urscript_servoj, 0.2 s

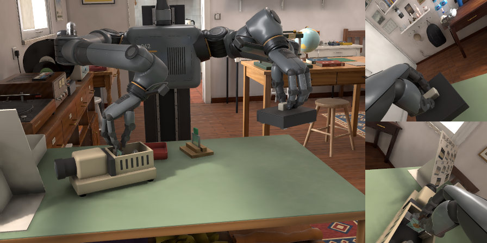R joints 85 38 -74 72 -126 104 -70, 652 -117 113, 3 -5 -100, 43 -90 5, 1, tips 17 37 123, 24 54 125, 6 55 125, -13 49 121. L joints 63 60 -46 89 46 -83 61, 730 319 230, 6 3 -100, -90 -44 -7, 13, tips 18 -33 124, 25 -63 125, 6 -62 124, -13 -57 121. Torso joints 583. Base. Camera 1698 43 452, -96 1 -26, 2 100 -3
servoj([1.4767, 0.6608, -1.2843, 1.2502, -2.2012, 1.8197, -1.2152]) # right
rq_move(253) # right
set_thumb([0.017, 0.037, 0.123]) # right
set_index([0.024, 0.054, 0.125]) # right
set_middle([0.006, 0.055, 0.125]) # right
set_ring([-0.013, 0.049, 0.121]) # right
servoj([1.1025, 1.0554, -0.7951, 1.5451, 0.8103, -1.4563, 1.0728]) # left
rq_move(221) # left
set_thumb([0.018, -0.033, 0.124]) # left
set_index([0.025, -0.063, 0.125]) # left
set_middle([0.006, -0.062, 0.124]) # left
set_ring([-0.013, -0.057, 0.121]) # left
set_torso([0.583])
set_base([0.000, 0.000, 0.0000])

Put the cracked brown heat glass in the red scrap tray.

servoj([1.5084, 0.6773, -1.2720, 1.2601, -2.1815, 1.8469, -1.2327]) # right
rq_move(255) # right
set_thumb([0.019, 0.054, 0.118]) # right
set_index([0.023, 0.043, 0.121]) # right
set_middle([0.006, 0.050, 0.122]) # right
set_ring([-0.012, 0.049, 0.121]) # right
servoj([1.1020, 1.0569, -0.7940, 1.5474, 0.8107, -1.4569, 1.0733]) # left
rq_move(254) # left
set_thumb([0.021, -0.051, 0.118]) # left
set_index([0.024, -0.050, 0.121]) # left
set_middle([0.006, -0.056, 0.122]) # left
set_ring([-0.014, -0.057, 0.121]) # left
set_base([0.000, 0.000, 0.0001])
